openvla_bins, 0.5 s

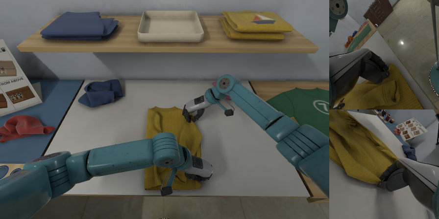R 121 45 681, -1 64 77, -100 -6 4, 2, tips 16 38 125, 21 55 125, 4 54 125. L 107 235 524, 0 64 77, -100 3 -2, 0, tips 16 -42 121, 21 -56 123, 4 -56 123. Base. Head 0 50. Camera 565, 0 -65 -76

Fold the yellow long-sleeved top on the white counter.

127 128 128 128 128 128 0 128 127 129 128 124 128 128 128 128 127 128 128 128 128 128 0 128 127 128 128 130 128 128 129 128 128 128 128 128 128
